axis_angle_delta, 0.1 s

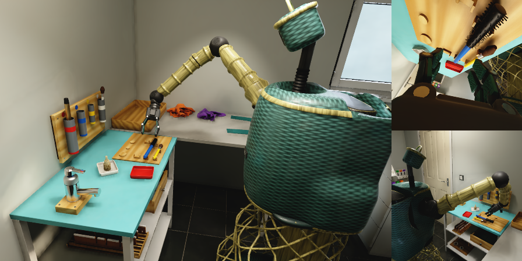R 701 -407 116, 5 66 -75, -99 -7 -12, 67. Base. Camera 380 900 731, 3 -91 -40, -100 -7 7

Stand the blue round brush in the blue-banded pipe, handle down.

position: -1.9 -1.9 -1.9; rotation: 0.42 0.62 -0.66 10.0
base: 0.0 0.0 0.0
